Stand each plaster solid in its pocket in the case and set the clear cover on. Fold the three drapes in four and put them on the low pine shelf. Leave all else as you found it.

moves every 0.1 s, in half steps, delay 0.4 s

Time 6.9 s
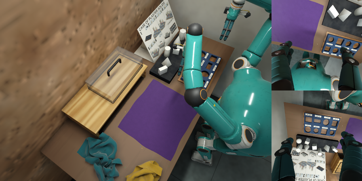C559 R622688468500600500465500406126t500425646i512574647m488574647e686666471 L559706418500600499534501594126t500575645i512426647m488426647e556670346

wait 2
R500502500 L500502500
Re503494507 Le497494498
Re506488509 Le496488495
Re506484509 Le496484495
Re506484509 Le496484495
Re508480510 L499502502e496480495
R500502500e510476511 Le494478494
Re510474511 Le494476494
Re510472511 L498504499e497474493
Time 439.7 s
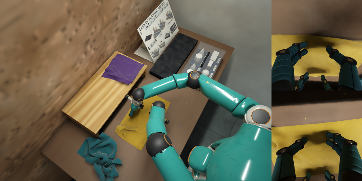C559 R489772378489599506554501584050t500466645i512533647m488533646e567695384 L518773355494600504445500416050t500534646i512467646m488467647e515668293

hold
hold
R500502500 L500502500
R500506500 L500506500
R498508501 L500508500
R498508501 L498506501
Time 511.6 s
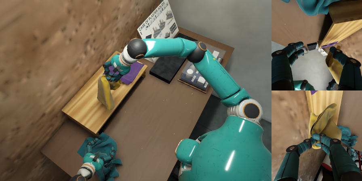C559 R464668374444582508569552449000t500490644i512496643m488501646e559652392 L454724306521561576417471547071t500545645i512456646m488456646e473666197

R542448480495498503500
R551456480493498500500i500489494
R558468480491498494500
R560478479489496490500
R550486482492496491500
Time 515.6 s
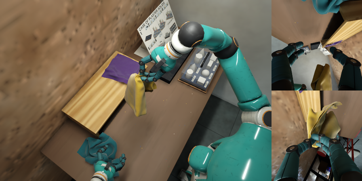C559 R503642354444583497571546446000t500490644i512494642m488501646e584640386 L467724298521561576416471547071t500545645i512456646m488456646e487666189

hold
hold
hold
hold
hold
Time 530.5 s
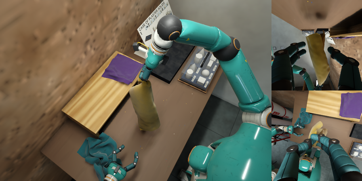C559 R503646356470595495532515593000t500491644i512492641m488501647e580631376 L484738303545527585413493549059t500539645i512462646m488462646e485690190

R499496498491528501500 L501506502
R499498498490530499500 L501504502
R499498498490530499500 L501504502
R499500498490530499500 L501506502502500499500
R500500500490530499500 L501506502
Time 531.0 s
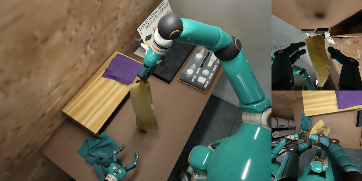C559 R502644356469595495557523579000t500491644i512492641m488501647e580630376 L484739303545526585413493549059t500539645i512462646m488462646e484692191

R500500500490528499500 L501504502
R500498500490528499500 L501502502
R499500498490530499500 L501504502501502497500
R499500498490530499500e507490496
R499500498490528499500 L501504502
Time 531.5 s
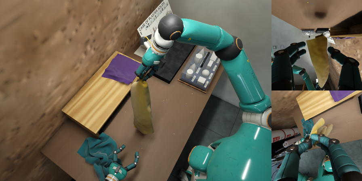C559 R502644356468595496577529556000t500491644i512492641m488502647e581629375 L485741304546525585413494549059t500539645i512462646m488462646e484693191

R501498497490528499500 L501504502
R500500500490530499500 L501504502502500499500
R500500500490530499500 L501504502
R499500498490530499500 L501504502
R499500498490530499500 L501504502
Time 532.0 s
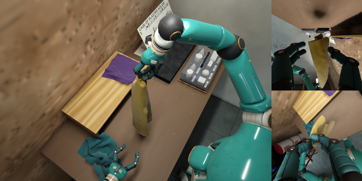C559 R502644356467594496590532530000t500491644i512492641m488502647e582628375 L485741304547524585413494549059t500539645i512462646m488462646e484694192

R499500498490528499500 L500504500502500499500
R499500498490528499500 L500504500
R499500498490530499500 L501504502
R501500497490530499500 L501504502
R499500498491530501500 L501504502502500499500
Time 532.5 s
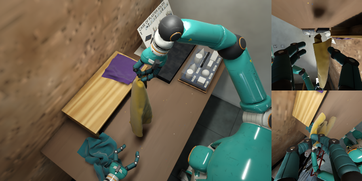C559 R502644355467594496594533500000t500491644i512492641m488502647e582627374 L485743305547523585413494549059t500539645i512462646m488462646e484696193

R500500500489530502500 L501504502
R500500500488528500500 L501504502
R500500500490528499500 L501504502
R499500498492522498500
R499498498494516499500 L501502502
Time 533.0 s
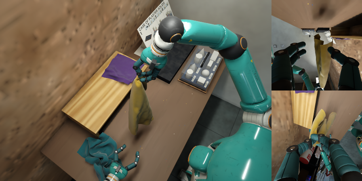C559 R501644355466594497590531470000t500491644i512492641m488502647e583626374 L485744305547521586413495549059t500539645i512462646m488462646e484697193

hold
R500500500 L500500500501502497500
R500500500500502500500
R500500500 L500500500500500500500
hold
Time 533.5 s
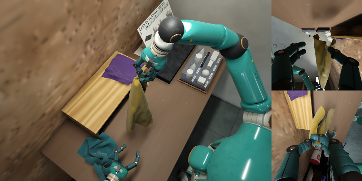C559 R501644355466594497581527448000t500491643i512492641m488502647e583626373 L486745305547521586413495549059t500539645i512462646m488462646e484698193

hold
hold
hold
hold
hold
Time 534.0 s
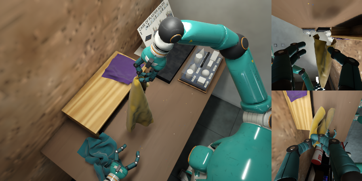C559 R501644354466594498580527446000t500491643i512492641m488502647e583625373 L486744305548520585413495550059t500539645i512462646m488462646e484698194

hold
hold
hold
hold
R500500500503492501500
R501500502504486500500
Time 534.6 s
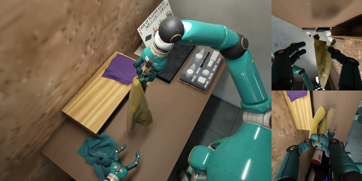C559 R501644354466594498580527446000t500491643i512492641m488502647e583625373 L486744305548521585413495550059t500539645i512462646m488462646e484698194

R501500502507480500500
R503500501508472502500
R503500501510470501500
R501500502509470499500
R500500500509470499500
R501500502510470501500
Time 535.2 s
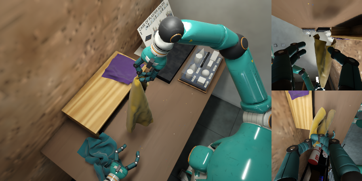C559 R501644355466594497583528453000t500491643i512492641m488502647e583626373 L486744305548521585413495550059t500539645i512462646m488462646e484698194

R501500502510470501500
R503500501510470501500
R503500501510472501500
R501500502510472501500
R501500502510470501500
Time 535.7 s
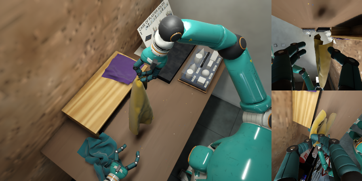C559 R502644355467594496593532484000t500491643i512492641m488502647e582627374 L486745305548521585413495550059t500539645i512462646m488462646e484698194

R501500502509470499500
R501498502509470499500
R501498502510470501500
R503500501510470501500
R503500501510472501500
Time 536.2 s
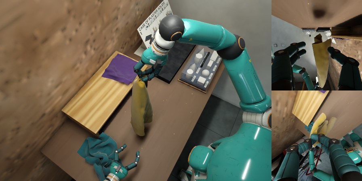C559 R502644355467594496593533514000t500491643i512492641m488502647e582628375 L486744305548521585413495550059t500539645i512462646m488462646e484698194

R501500502510472501500e502498499
R501500502510470501500
R501500502509470499500
R501502502509470499500
R500500500510470501500
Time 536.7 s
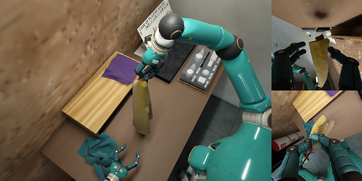C559 R503644356469595495585530543000t500491643i512492641m488502647e581629375 L486744305548521585413495550059t500539645i512462646m488462646e484698194

R503498501510470501500 L500500500
R503500501509470499500
R501500502509472499500
R500500500510472501500
R500500500510470501500
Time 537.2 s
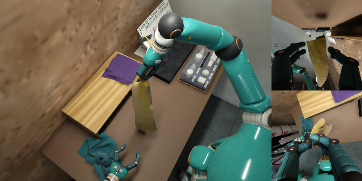C559 R503644356470595495569526568000t500491643i512492641m488502647e581629375 L486745305548521585413495550059t500539645i512462646m488462646e484698194

R503500501511470498500
R501500502511470498500
R501498502510470501500
R501500502510472501500
R503500501509472499500
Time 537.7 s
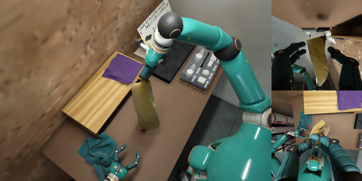C559 R503644356471596495546519587000t500491643i512492641m488502647e580630375 L486745305548521585413495550059t500539645i512462646m488462646e484698194

R503500501509470499500
R501500502510470501500
R501500502510470501500e506492498
R502500499509470499500e511488495
R502500499507470500500
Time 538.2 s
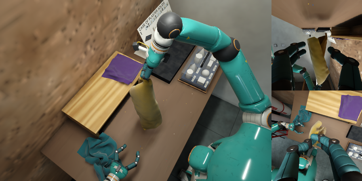C559 R504644357473596496520510597000t500491643i512492641m488502647e578631374 L486745305548521585413495550059t500539645i512462646m488462646e484698194

R503496501508470502500
R502502503508470502500
R501500502508470502500
R501500502508470502500
R502500499510470501500
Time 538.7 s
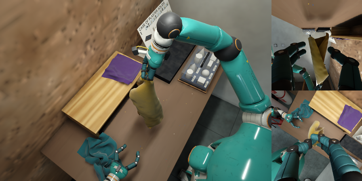C559 R505643357474596496491501600000t500491643i512492641m488502647e579629374 L486744305548521585413495550059t500539645i512462646m488462646e484698194

R502500499510470501500
R500498500507470500500
R501500502507470500500
R503500501508470502500e510492501
R503500501510470501500
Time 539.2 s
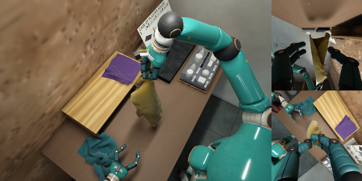C559 R505644357473596497463493593000t500491643i512492641m488502647e579630375 L486745305548521585413495550059t500539645i512462646m488462646e484698194

R503498501510470501500e508492497
R500502500507470500500
R501500502507470500500
R501500502508472502500
R502500499508478502500
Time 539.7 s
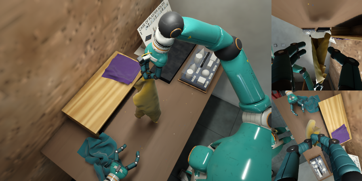C559 R505644357473596497438486577000t500491643i512492641m488501647e580630375 L486745305548521585413495550059t500539645i512462646m488462646e484698194

R502500499504484500500
R500500500502490499500
hold
hold
hold
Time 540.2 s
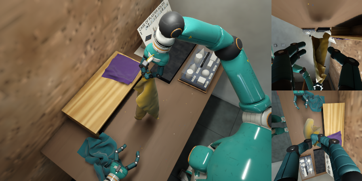C559 R506644357473596497420480557000t500491643i512492641m488501647e581630375 L486745305548521585413495550059t500539645i512462646m488462646e484698194

hold
hold
hold
hold
hold
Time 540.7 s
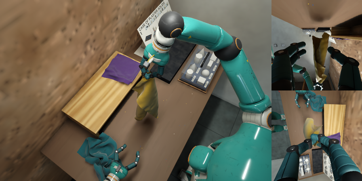C559 R506644357474596496418480553000t500491643i512492641m488501647e580630375 L486745305548521585413495550059t500539645i512462646m488462646e484698194

hold
hold
hold
hold
hold
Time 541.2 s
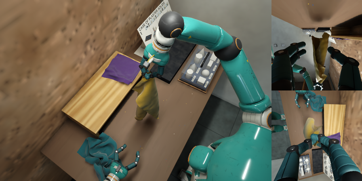C559 R506644357474596496418480553000t500491643i512492641m488501647e580630375 L486745305548521585413495550059t500539645i512462646m488462646e484698194

hold
hold
hold
hold
hold
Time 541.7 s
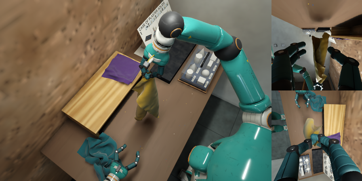C559 R506644357474596496418480553000t500491643i512492641m488501647e580630375 L486745305548521585413495550059t500539645i512462646m488462646e484698194

hold
hold
hold
hold
hold
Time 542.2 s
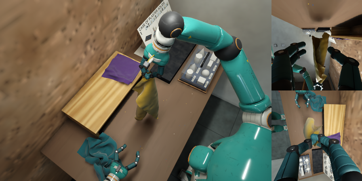C559 R506644357474596496418480553000t500491643i512492641m488501647e580630375 L486745305548521585413495550059t500539645i512462646m488462646e484698194

hold
hold
hold
hold
hold
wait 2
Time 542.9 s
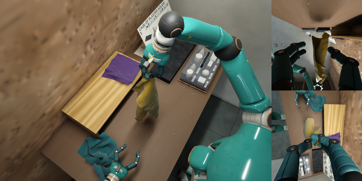C559 R506644357474596496418480553000t500491643i512492641m488501647e580630375 L486745305548521585413495550059t500539645i512462646m488462646e484698194

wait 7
L501500502t500499500i500501500m500501500
L509500511t500498500i500502500m500502500
L520500525500498500500t500490499i500508499m500508499
L532502539499496498500t500497500i500502500m500502500
L541502550t500490498i500508499m500508499e491506527
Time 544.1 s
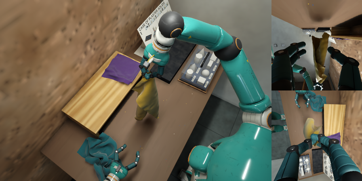C559 R506644357474596496418480553000t500491643i512492641m488501647e580630375 L486745305548521585413495550059t500539645i512462646m488462646e484698194

L546502554499498498500t500502501i500499501m500499501
L547500556499496498500
L547502556499496498500
L546502554499496498500t500502500i500499500
L546502554498496497500
